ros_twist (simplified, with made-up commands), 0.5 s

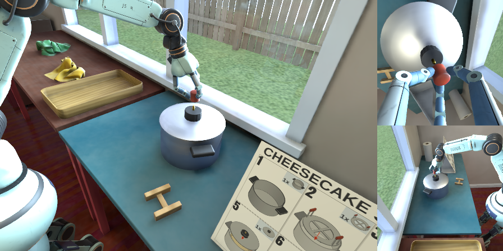R 457 -408 271, 18 -33 -93, 46 -81 37, 28, tips 0 -21 145, 20 11 146, -19 11 146. Base. Camera -197 -688 646, 74 33 -59, 45 -89 6

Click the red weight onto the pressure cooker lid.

twist: {linear: {x: -0.004, y: 0.000, z: -0.054}, angular: {x: 0.01, y: -0.02, z: 0.00}}
gripper: {position: 0.013}
thumb: {thumb_x: 0.000, thumb_y: 0.000, thumb_z: 0.000}
index: {index_x: -0.003, index_y: 0.003, index_z: 0.000}
middle: {middle_x: 0.002, middle_y: 0.003, middle_z: 0.000}
cmd_vel: {linear: {x: 0.000, y: 0.000}, angular: {z: 0.000}}
